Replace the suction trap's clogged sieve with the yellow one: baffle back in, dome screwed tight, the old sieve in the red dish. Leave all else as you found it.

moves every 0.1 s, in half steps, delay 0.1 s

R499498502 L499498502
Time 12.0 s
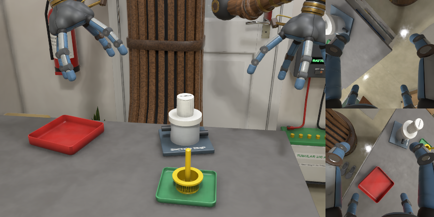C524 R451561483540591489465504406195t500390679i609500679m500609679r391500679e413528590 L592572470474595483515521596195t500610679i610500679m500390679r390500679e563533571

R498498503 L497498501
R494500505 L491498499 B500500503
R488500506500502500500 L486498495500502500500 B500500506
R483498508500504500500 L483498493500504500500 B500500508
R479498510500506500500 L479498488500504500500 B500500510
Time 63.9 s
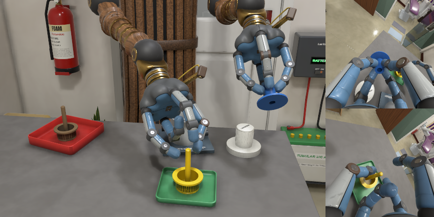C524 R513589405530554421407500464030t500475678i559500679m500524679r526500614e451525553 L565564433501557418477421444018t500518679i519500679m500481679r481500679e562534595

Lt501490495
Lt501490495i485499492
Rt500505501m500496500 Lt501490495
Lt501490495
Rt500505501m500496500 Lt501490495i485500492
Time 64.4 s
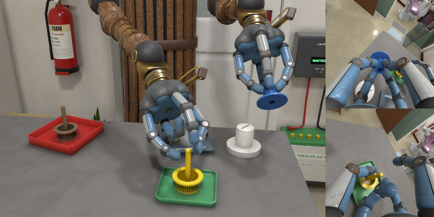C524 R513590405530554422407500464030t500475679i559500679m500524679r526500614e452525553 L565564433501557418477420444018t500519679i519500679m500481679r481501679e562534595

R499498502t500506500m500495499 Lt501490495
Rt500506500m500494499 Lt501490495
Rt500504499m500494498 Lt501490495
Rm500493498 Lt501490495
Rm500493497 Lt501490495
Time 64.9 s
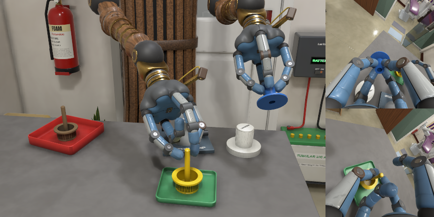C524 R513590404530554422407500464012t500484680i559500679m500516678r526500614e452525552 L565564433501557418477420444018t500519679i519500679m500481679r481501679e562534595

Rt500501500m500493497 Lt501490495
Rm500492496 Lt501490495r510501494
Rt500504499m500492496 Lt501490495
Rt500505498 Lt501490495
Rt500507497 Lt501490495
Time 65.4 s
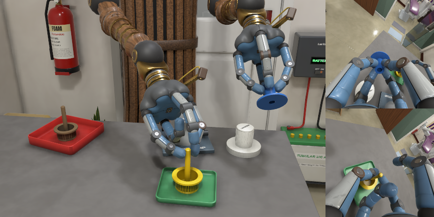C524 R513590404530554422407500464008t500483680i559500679m499511676r526500614e452524552 L565564433501557418477420444018t500519679i519500679m500481679r481501678e562534595

R499494502t500508495 Lt501490495
R498476506t500509494 Lt501490495
R496456512500498500500 Lt501490495
R488448531500496500500 Lt501490495
R479450551500494500500 Lt501490495
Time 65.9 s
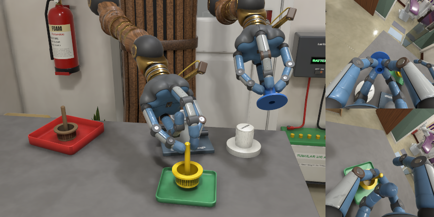C524 R513585405530555422407500464007t500485678i559500679m500512677r526500614e451526555 L565564433501557418477420444018t500519679i519500679m500481679r481501678e562534595

R472452573500492500500 Lt501490495
R465452585500492500500 Lt501490495
R465454590498492499500 Lt501490495
R466454591498492499500 Lt501490495
R469460583500494500500 Lt501490495
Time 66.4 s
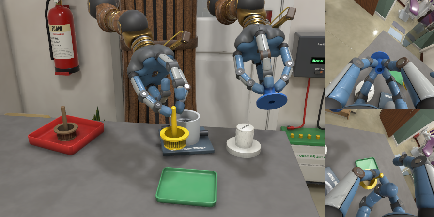C524 R506572425536555424409500458007t500486678i559500679m500512677r526500614e446532577 L565564433501557418477420444018t500519679i519500679m500481679r481501678e562534595

R472468573500494500500 Lt501490495
R476476559 Lt501490495r510501495
R482484544500496500500 Lt501490495
R492492526 Lt501490495
Lt501490495
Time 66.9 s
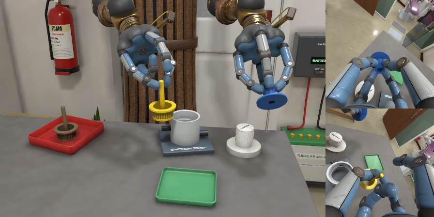C524 R499563443539555426412500453007t500486678i559500679m500512677r526500614e445534596 L565564433501557418477420444018t500519679i519500679m500481679r481501678e562534595

Lt501490495
Lt501490495
R502498504 Lt501490495
R518500517 Lt501490495
R536500532 Lt501490495
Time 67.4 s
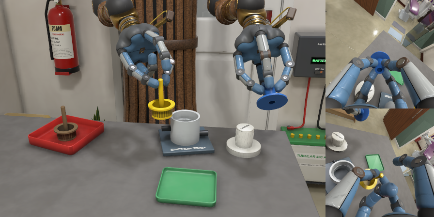C524 R499563444540555426412500453007t500486678i559500679m500512677r526500614e445534597 L565564433501557418477420444018t500519679i519500679m500481679r481501678e562534595

R546500539 Lt501490495
R549500538 Lt501490495
R546506536 Lt501490495
R538512533 Lt501490495
R524522521 Lt501490495
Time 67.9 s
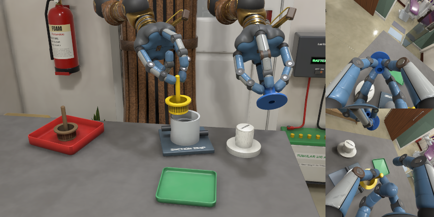C524 R511564453539555426412500453007t500486678i559500679m500512677r526500614e446534602 L565564433501557418477420444018t500519679i519500679m500481679r481501678e562534595

R512530511 Lt501490495
R505532506 Lt501490495
R499528504 Lt501490495
R498528503 Lt501490495
R499528502 Lt501490495
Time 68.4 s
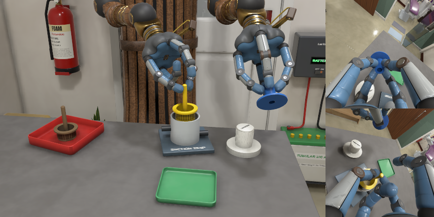C524 R515572456539555426412500453007t500486678i559500679m500512677r526500614e446534604 L565564433501557418477420444018t500519679i519500679m500481679r481501678e562534595

R499528502 Lt501490495
R499528502 Lt501490495
R499526502 Lt501490495
R498524503 Lt501490495
R498512503 Lt501490495
